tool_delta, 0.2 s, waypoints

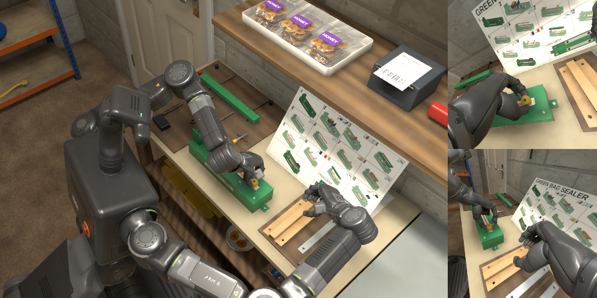R 238 1050 654, -46 86 23, 17 -17 97, 35, tips 15 22 124, 21 72 125, 4 72 125, -12 73 122, -28 74 109. L 91 1105 779, 11 99 -8, -58 0 -82, 17, tips 14 -29 124, 24 -62 125, 7 -60 126, -10 -43 56, -22 -42 51. Base. Camera 2000, 0 77 63, 100 0 0

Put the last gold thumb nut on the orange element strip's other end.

R500500500500500500501t500500500i500500500m500500500r500500500 L500500501500500500485t504490498i498508498m500502499r500500500l500500500
